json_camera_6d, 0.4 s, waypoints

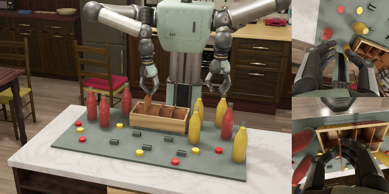R 22 -28 1664, 8 94 33, 96 2 -29, 0, tips 0 -10 144, 23 7 146, 0 7 146, -23 7 146. L 326 -35 1458, -2 91 41, -100 -1 -2, 22, tips 0 21 145, 23 -19 147, 0 -19 147, -23 -19 147. Base. Camera 824, 1 -91 -41
{"right": {"position": [0.022, -0.028, 1.664], "rotation": [0.275, -0.339, 0.900, 0.958, 0.015, -0.287], "gripper": 0.000, "thumb": [0.000, -0.010, 0.144], "index": [0.023, 0.007, 0.146], "middle": [0.000, 0.007, 0.146], "ring": [-0.023, 0.007, 0.146]}, "left": {"position": [0.326, -0.035, 1.458], "rotation": [0.014, 0.408, -0.913, -1.000, -0.010, -0.019], "gripper": 0.022, "thumb": [0.000, 0.021, 0.145], "index": [0.023, -0.019, 0.147], "middle": [0.000, -0.019, 0.147], "ring": [-0.023, -0.019, 0.147]}, "base": [0.000, 0.000, 0.000]}

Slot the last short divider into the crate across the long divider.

{"right": {"position": [0.020, -0.021, 1.663], "rotation": [0.275, -0.367, 0.889, 0.958, 0.022, -0.287], "gripper": 0.000, "thumb": [0.000, 0.002, 0.138], "index": [0.023, 0.001, 0.143], "middle": [0.000, 0.001, 0.143], "ring": [-0.023, 0.000, 0.143]}, "left": {"position": [0.326, -0.035, 1.458], "rotation": [0.014, 0.408, -0.913, -1.000, -0.010, -0.019], "gripper": 0.022, "thumb": [0.000, 0.021, 0.145], "index": [0.023, -0.019, 0.147], "middle": [0.000, -0.018, 0.147], "ring": [-0.023, -0.019, 0.147]}, "base": [0.000, 0.000, 0.000]}
